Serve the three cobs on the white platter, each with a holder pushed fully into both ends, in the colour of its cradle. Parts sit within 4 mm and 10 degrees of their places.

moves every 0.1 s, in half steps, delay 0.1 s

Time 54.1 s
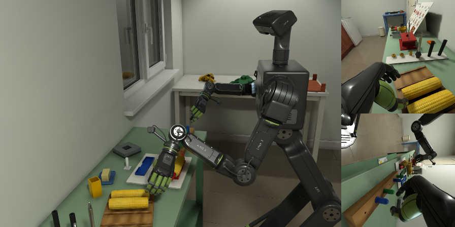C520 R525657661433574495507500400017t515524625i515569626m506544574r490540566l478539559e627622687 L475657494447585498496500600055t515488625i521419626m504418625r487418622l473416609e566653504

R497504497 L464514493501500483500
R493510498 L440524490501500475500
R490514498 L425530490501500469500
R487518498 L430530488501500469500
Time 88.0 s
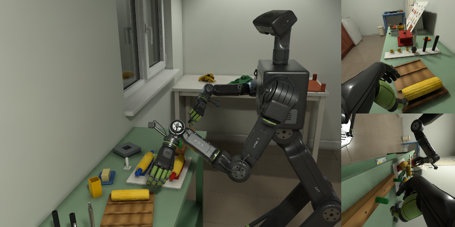C520 R522658650433574495508500400016t515525625i515569625m506543574r491540566l479539560e622622688 L473658507450586498496500600055t515488625i521418626m504418626r488418622l473416609e560650509

R482530495 L435526497501500475500
R482532495 L432528497501500472500
R486530497 L441528497501500475500
R494526497 L459528497501500483500
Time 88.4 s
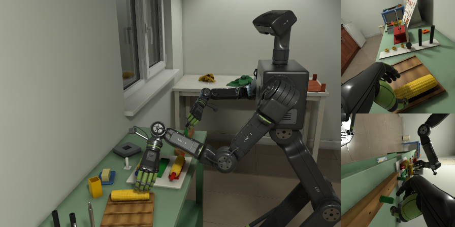C520 R518665649433574495508500400016t515525625i515569625m506543574r491540566l479539560e619627685 L459664507468595499495500600055t515488625i521418626m504418626r488418622l473416609e544639515

R500522497 L476530498502500490500
R503520497 L487530498
R503518497 L493530498500500500500
R501514499 L497522497
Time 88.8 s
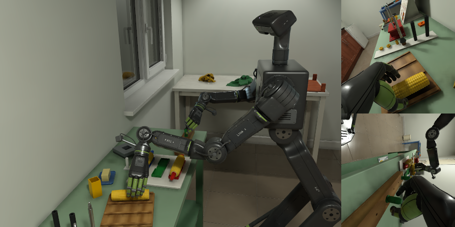C520 R517670649433574495508500400016t515525625i515569625m506543574r491540566l479539560e619629683 L454671507474597499495500600055t515488625i521418626m504418626r488418622l473416609e540635517

R501508499 L497514497
R501502499 L500506497
hold
hold
